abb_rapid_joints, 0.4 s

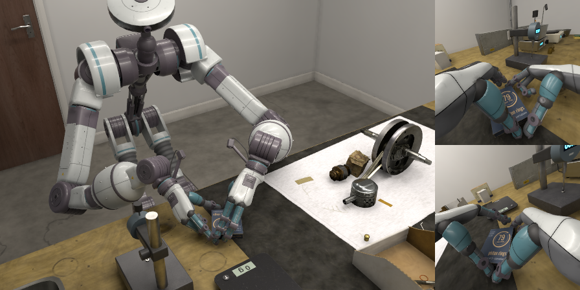R joints 61 29 -25 115 20 -67 89, 824 -104 12, 42 67 -61, 84 -53 -1, 87, tips 23 -15 152, 22 130 152, 9 55 93. L joints 88 21 -44 86 69 -65 14, 842 -84 28, -16 -44 -88, -80 58 -15, 119, tips 21 15 152, 30 -130 154, 6 -130 154. Torso joints 354. Camera 1700 -566 875, -75 41 -51, 50 86 -4
T_ROB_R: MoveAbsJ [60.7,29.1,-25.3,114.5,20.2,-66.9,89.1], vmax, fine, tool0;
T_ROB_R: g_MoveTo 86.6;
T_ROB_R: Set_thumb [23.2,-14.7,151.6];
T_ROB_R: Set_index [22.2,130.0,152.4];
T_ROB_R: Set_middle [8.6,54.5,93.1];
T_ROB_L: MoveAbsJ [88.2,20.6,-44.4,85.5,69.2,-65.0,14.2], vmax, fine, tool0;
T_ROB_L: g_MoveTo 119.0;
T_ROB_L: Set_thumb [21.3,14.6,151.6];
T_ROB_L: Set_index [29.9,-129.6,153.6];
T_ROB_L: Set_middle [5.8,-130.1,154.5];
Set_torso [353.9];

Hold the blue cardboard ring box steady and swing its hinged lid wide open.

T_ROB_R: MoveAbsJ [60.6,29.0,-25.5,114.4,19.8,-66.7,89.1], vmax, fine, tool0;
T_ROB_R: g_MoveTo 84.5;
T_ROB_R: Set_thumb [19.1,-12.8,151.5];
T_ROB_R: Set_index [21.2,129.7,152.4];
T_ROB_R: Set_middle [8.4,54.8,92.7];
T_ROB_L: MoveAbsJ [89.0,20.0,-44.3,84.6,69.2,-65.2,14.1], vmax, fine, tool0;
T_ROB_L: Set_thumb [21.3,13.5,151.9];
